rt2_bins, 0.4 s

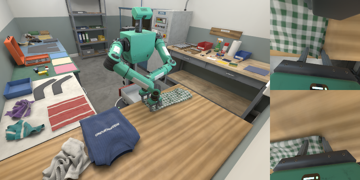R 629 -243 834, -3 7 -100, -14 -99 -6, 48. L 501 -228 834, 4 4 -100, -15 -99 -5, 45. Base. Camera 1138 -820 1555, -66 48 -58, 58 82 3

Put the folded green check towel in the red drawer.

0 128 127 128 127 127 128 150 128 126 128 128 128 128 148 128 128 128
